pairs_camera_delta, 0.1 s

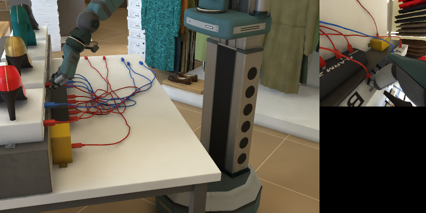R -358 -76 1307, -74 55 39, 18 72 -67, 3, tips 15 34 124, 16 57 126, 7 46 62. Base. Camera 628, 2 -91 -41

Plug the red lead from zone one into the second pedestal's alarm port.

position x=-1 y=+0 z=+0 grip=+2 thumb thumb_x=+0 thumb_y=-2 thumb_z=+0 index index_x=+0 index_y=+3 index_z=+0 middle middle_x=+0 middle_y=-1 middle_z=+1
